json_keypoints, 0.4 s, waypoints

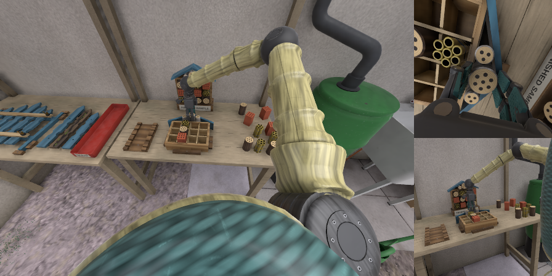R 845 -265 104, 0 0 -100, 87 -50 0, 54. Head -26 49. Camera 120 -35 736, 58 -29 -76, -44 -90 0
{"arm": {"points": [845.2, -264.9, 223.6, 813.6, -246.5, 103.6, 877.3, -283.2, 103.7]}, "head": [-0.455, 0.863]}

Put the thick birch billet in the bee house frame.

{"arm": {"points": [845.4, -265.5, 216.4, 818.1, -249.6, 96.3, 873.4, -281.4, 96.5]}, "head": [-0.453, 0.863]}
